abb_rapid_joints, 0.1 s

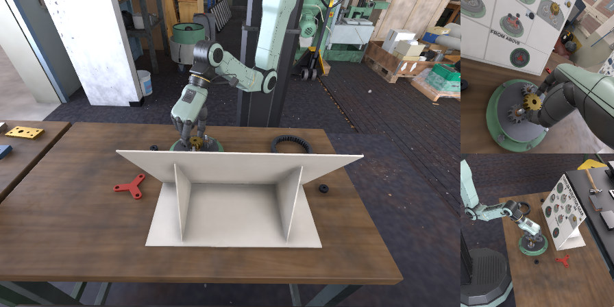R joints 38 0 126 8 -89 -11, 464 -242 64, 0 -1 -100, 91 -42 0, 24, tips 21 26 149, 20 85 150, 8 54 75, -14 52 67. Torso joints 670. Base. Camera 1006 -88 511, -74 -5 -68, -9 99 4
MoveAbsJ [38.0,-0.3,125.7,7.8,-88.9,-11.2], vmax, fine, tool0;
g_MoveTo 24.4;
Set_thumb [21.1,26.3,148.5];
Set_index [20.4,85.2,149.8];
Set_middle [7.9,54.4,75.4];
Set_ring [-13.5,51.7,67.3];
Set_torso [669.7];
Set_base [0.0,0.0,0.0];

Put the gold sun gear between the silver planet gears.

MoveAbsJ [38.1,-0.6,125.5,7.8,-88.4,-11.2], vmax, fine, tool0;
g_MoveTo 8.9;
Set_thumb [23.1,55.3,140.4];
Set_index [24.2,57.5,141.7];
Set_middle [7.9,53.9,75.8];
Set_ring [-13.5,51.8,67.3];
